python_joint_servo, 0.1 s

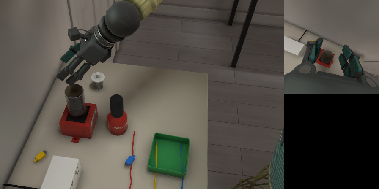R joints 128 24 61 106 79 47 70, 816 68 1051, 63 25 -73, 36 -93 0, 61. Torso joints 524. Camera 404 606 1663, 22 -63 -74, -93 -35 2
arm.servo_j([2.231, 0.417, 1.056, 1.852, 1.377, 0.824, 1.216])
arm.gripper.move(0.061)
torso.move(0.524)

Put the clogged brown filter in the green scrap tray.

arm.servo_j([2.223, 0.415, 1.048, 1.858, 1.346, 0.817, 1.240])
arm.gripper.move(0.049)
